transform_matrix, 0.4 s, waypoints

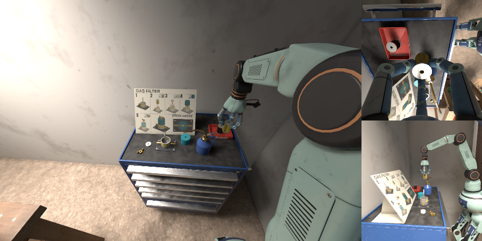R 452 -124 189, 1 0 -100, -70 72 -1, 34, tips 0 -24 146, 22 12 146, -23 13 146. Base. Camera 54 194 589, 75 -14 -65, -18 -98 0
matrix: -0.716 -0.698 0.005 0.452 -0.698 0.716 -0.003 -0.124 -0.002 -0.006 -1.000 0.189; gripper: 0.034; thumb: 0.000 -0.024 0.146; index: 0.022 0.012 0.146; middle: -0.023 0.013 0.146
base: 0.000 0.000 0.000

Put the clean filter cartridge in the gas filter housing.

matrix: -0.716 -0.698 0.003 0.506 -0.698 0.716 0.002 -0.008 -0.004 -0.001 -1.000 0.224; gripper: 0.019; thumb: 0.000 -0.014 0.142; index: 0.008 0.005 0.140; middle: -0.010 0.005 0.140
